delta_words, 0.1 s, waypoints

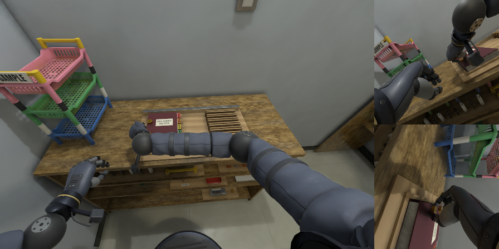R -182 554 430, 28 72 63, -91 0 41, 9, tips 14 29 124, 17 61 125, 7 45 63, -10 42 56, -22 42 51. L -292 511 241, 7 82 57, 7 56 -82, 8, tips 15 -35 124, 21 -58 126, 4 -58 125, -12 -59 122, -28 -61 109. Base. Head -8 48. Camera 613, 0 75 66, 100 0 0

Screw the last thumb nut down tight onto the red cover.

R down 1 cw 15 close 9t505522493i502481492m500500500r500500500l500500499 L away 1 cw 1t500500500i500501499m500500500r500499500l500500500 B500500499 E500499
